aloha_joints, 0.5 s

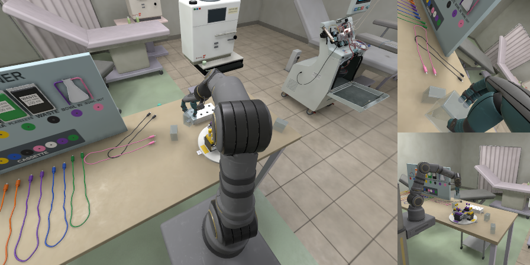R joints 12 11 -12 102 43 50 -76, 499 -89 195, 1 0 -100, 88 48 1, 31, tips 13 18 104, 17 61 105, 3 61 105. Torso joints 551. Base. Camera 9 122 673, 58 -30 -75, -46 -89 0
[0.215, 0.199, -0.214, 1.785, 0.742, 0.872, -1.324, 0.38, 0.013, 0.018, 0.104, 0.017, 0.061, 0.105, 0.003, 0.061, 0.105, 0.551, 0.000, 0.000, 0.000]

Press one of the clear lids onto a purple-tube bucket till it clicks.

[0.343, 0.278, -0.351, 1.684, 0.720, 0.799, -1.118, 0.20, 0.015, 0.033, 0.100, 0.017, 0.052, 0.103, 0.003, 0.056, 0.104, 0.551, 0.000, 0.000, 0.000]
